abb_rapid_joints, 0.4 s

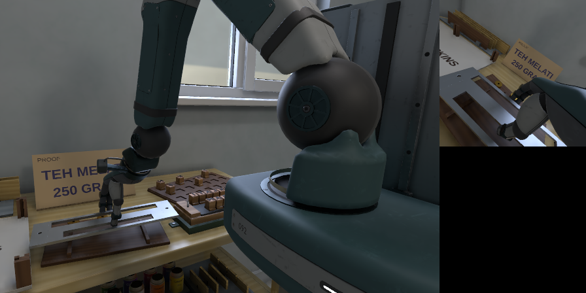R joints 75 37 132 -28 17, 206 -446 59, 19 -2 -98, 3 -100 2, 55, tips 14 12 125, 21 83 125, 4 82 125. Torso joints 626. Base. Camera 361 213 365, -56 -80 -20, -82 56 5
MoveAbsJ [74.9,37.0,131.5,-28.2,16.9], vmax, fine, tool0;
g_MoveTo 55.4;
Set_thumb [14.1,12.1,124.6];
Set_index [20.9,83.4,125.3];
Set_middle [4.0,81.7,124.9];
Set_torso [626.3];
Set_base [0.0,0.0,0.0];

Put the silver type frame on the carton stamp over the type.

MoveAbsJ [74.6,35.5,131.9,-27.0,17.1], vmax, fine, tool0;
g_MoveTo 40.6;
Set_thumb [17.3,38.5,119.6];
Set_index [20.3,62.9,122.3];
Set_middle [4.3,74.2,123.2];
